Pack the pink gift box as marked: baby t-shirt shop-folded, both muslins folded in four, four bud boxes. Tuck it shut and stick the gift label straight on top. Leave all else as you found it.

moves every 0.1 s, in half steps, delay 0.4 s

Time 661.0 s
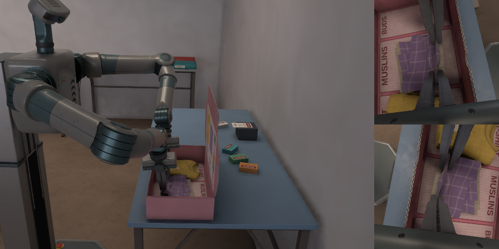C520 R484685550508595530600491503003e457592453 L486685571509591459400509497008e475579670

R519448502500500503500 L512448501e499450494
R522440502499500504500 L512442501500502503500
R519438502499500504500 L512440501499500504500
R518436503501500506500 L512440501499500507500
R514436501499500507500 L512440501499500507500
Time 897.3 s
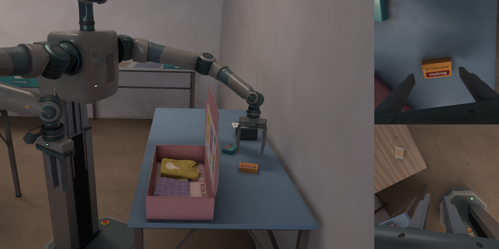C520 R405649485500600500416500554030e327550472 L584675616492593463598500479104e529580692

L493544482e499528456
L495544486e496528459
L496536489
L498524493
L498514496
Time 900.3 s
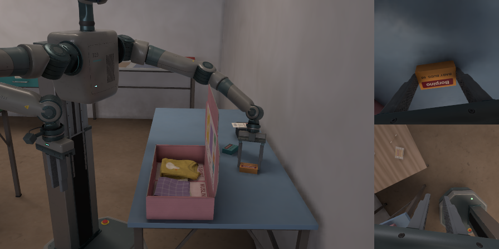C520 R405649485500600501416500554030e327550472 L583691609492594467597500477084e528589679

hold
hold
hold
L499488502
L500474503
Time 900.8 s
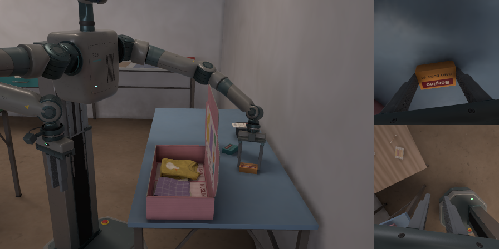C520 R405649485500600501416500554030e327550472 L583691609492594467597500477084e528589679

L501448508
L501428516500498500500
L500418543500496500500
L498420572500492500500e503440584
L494428596502490501500e495438598
L490438611502490501500
L484450619504486501500
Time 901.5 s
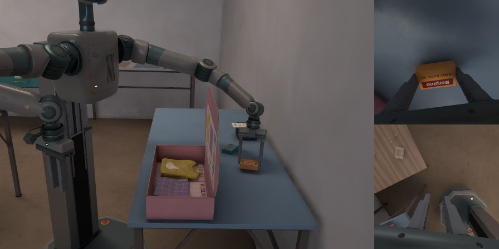C520 R405649485500600501416500554030e327550472 L583684610492594467598500478084e529585683

L478458622509482502500
L474462622510478500500
L467466621512476501500e469458595
L460470621510478500500e462460597
L454472618512478501500e459460592
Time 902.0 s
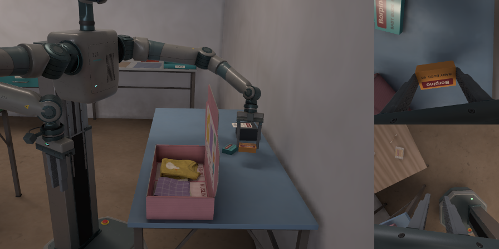C520 R405648485500600500416500554030e327550472 L582670628495595468599500485084e527573703

L446474615512476501500e452464592
L437476608512474501500
L422480594512472501500
L410484574513468503500
L397488552514466505500
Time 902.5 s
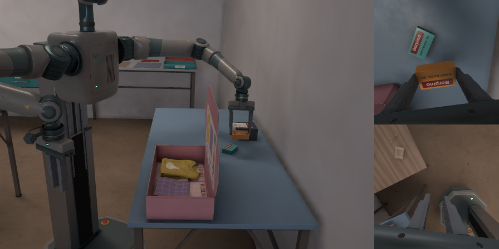C520 R405649486500600501416500554030e327551472 L575664653500597474600500501084e520564725

L389490535514464505500e462484546
L382494528512462507500
L379494525512462507500
L374494526512462507500
L374494526514462508500
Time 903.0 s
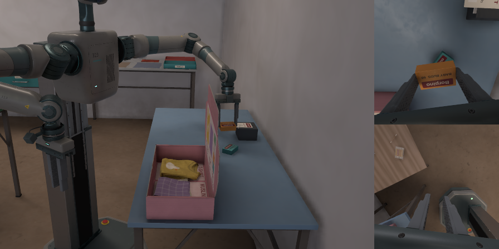C520 R405648486500600500416500554030e327550472 L560660671504599483598500522084e508559743

L380496524514462508500
L388498520512460507500
L397498506509460507500e492502507
L403498488506460505500
L411498459504460505500
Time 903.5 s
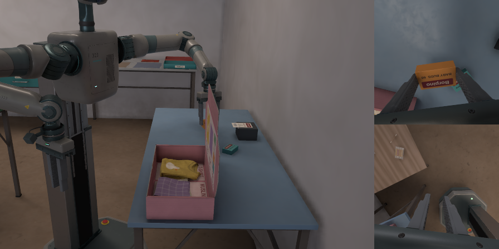C520 R405648486500600500416500554030e327550472 L535659676503600493588501547084e500558752

L416498429502462504500
L421498409502464504500
L430500398502468504500e588504393
L440500401502472504500e584504388
L451498409500476503500e569506394
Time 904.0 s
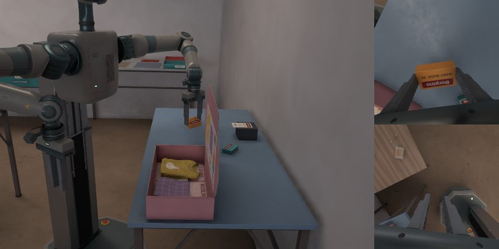C520 R405648486500600500416500554030e327550471 L514659676500600500571500570084e499559753

L463498431499482502500e549508417
L473498454499488502500
L484498475
L493498489500496500500
hold
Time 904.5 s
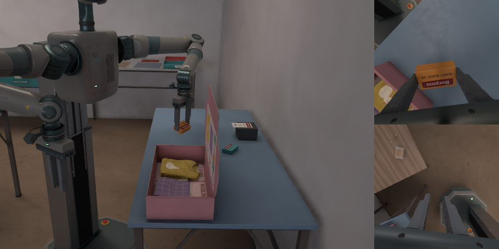C520 R406649485500600500416500554030e327550471 L500659656497600502554500584084e515560733

hold
hold
hold
hold
hold
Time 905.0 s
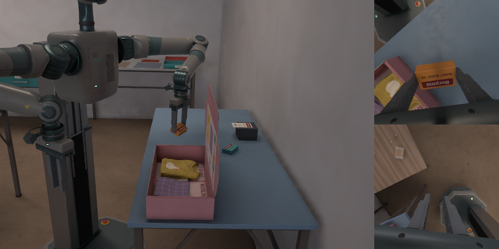C520 R405649486500600500416500554030e327550471 L497658650497600502549500587084e520561725

L499500502
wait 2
L499500502e504490498
Le505468486
Le512448474
Le515432464
Le516424457
L499498502500500500500e513430457
Le511430453
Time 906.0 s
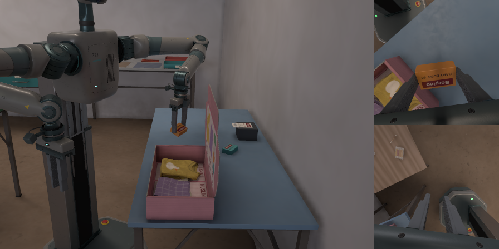C520 R405649485500600500416500554030e327550471 L497659650497600502549500587084e520560725

Le510428447
L499498504
Le504468475
hold
hold
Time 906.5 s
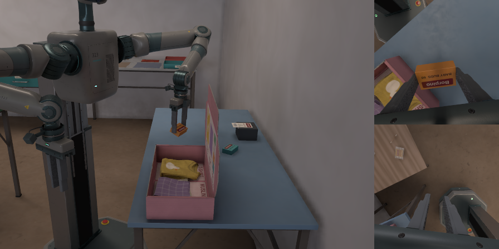C520 R405649485500600500416500554030e327550471 L497659649497600502549500587084e523547717

hold
hold
L499498492498498499500
L496498479500496497500e508520486
L492498455498490496500e514544475
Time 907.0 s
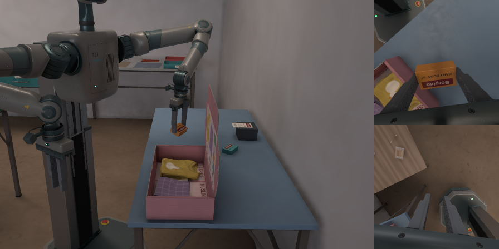C520 R405649485500600500416500554030e327550471 L497659650497600502549500587084e524540711

L489500433498486493500e522564462
L487500409496480492500e527582442
L485500395496476489500
L484500387494474488500
L485498382494474488500
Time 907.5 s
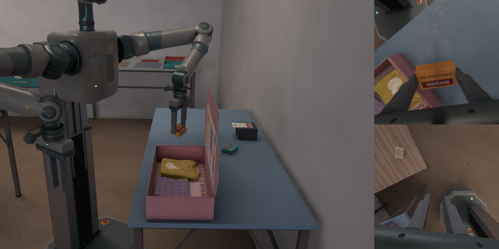C520 R405649486500600500416500554030e327550471 L496659645498600501546499589084e525542710

L483498381494474488500
L483498381494474488500e508522362
L482498383494474488500e501516362
L482498383494474488500e494514364
L485498382493480489500e487518373
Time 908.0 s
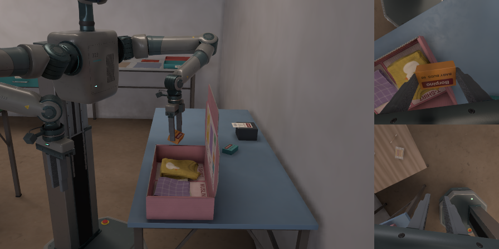C520 R405649485500600500416500554030e327550472 L494659623506600500530498595084e531555691

L485500382493486489500e483520381
L488500382490490490500e479514390
L489500380490492490500
L491502381490492490500
L493504381490492490500
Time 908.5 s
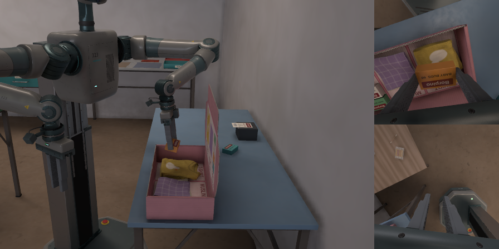C520 R405649485500600500416500554030e327550472 L491659598514599498513500599084e531558662

L496504381490492490500e462514402
L499506380491494488500
L502506380491494488500
L501506382490494490500
L503506381490492490500
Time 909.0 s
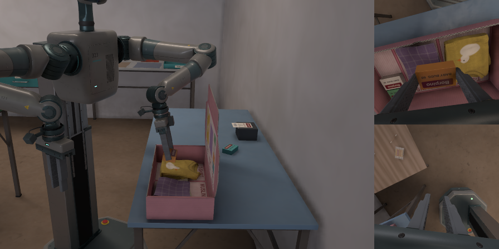C520 R405649485500600500416500554030e327550471 L490660573521598494506505600084e526562640

L505506382490492490500e445518414
L505508392490494490500
L504506404492494491500
L502504428493496492500
L502502451
